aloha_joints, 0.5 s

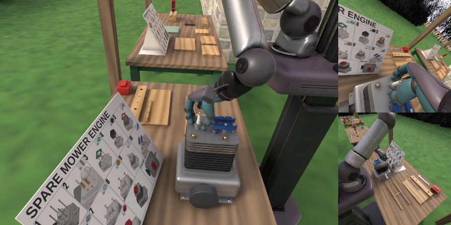R joints -15 57 57 107 100 -86 -25, 377 280 232, 0 0 -100, 69 -73 0, 28, tips 15 26 124, 24 68 125, 6 68 126, -10 40 66, -21 39 60. Torso joints 784. Base. Camera 444 781 628, 3 -81 -59, -100 -5 3
[-0.254, 1.001, 0.998, 1.867, 1.743, -1.508, -0.430, 0.29, 0.015, 0.026, 0.124, 0.024, 0.068, 0.125, 0.006, 0.068, 0.126, -0.010, 0.040, 0.066, -0.021, 0.039, 0.060, 0.784, 0.000, 0.000, 0.000]

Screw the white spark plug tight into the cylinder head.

[0.104, 0.863, 1.034, 2.232, 1.061, -0.839, -1.166, 0.29, 0.015, 0.026, 0.124, 0.023, 0.068, 0.125, 0.006, 0.069, 0.126, -0.010, 0.040, 0.066, -0.021, 0.039, 0.060, 0.784, 0.000, 0.000, 0.000]
